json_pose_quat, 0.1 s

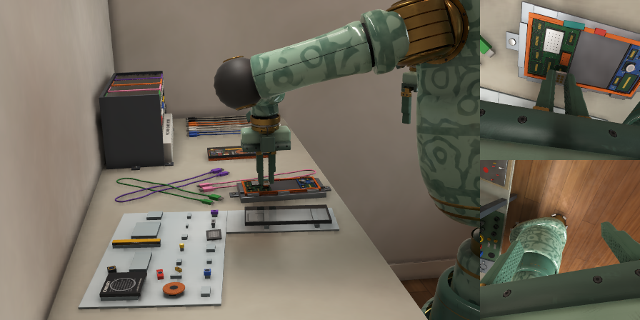R 379 -255 890, -1 0 -100, 0 -100 0, 110. L 472 228 809, 0 1 -100, -57 -82 0, 14. Base. Camera -504 1121 1285, 73 -61 -31, -65 -76 -3
{"right": {"position": [0.379, -0.255, 0.890], "rotation": [0.000, 1.000, 0.000, -0.006], "gripper": 0.110}, "left": {"position": [0.472, 0.228, 0.809], "rotation": [0.003, -0.955, 0.297, 0.001], "gripper": 0.014}, "base": [0.000, 0.000, 0.000]}

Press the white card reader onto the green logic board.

{"left": {"position": [0.472, 0.228, 0.807], "rotation": [0.003, -0.955, 0.298, 0.001], "gripper": 0.008}}
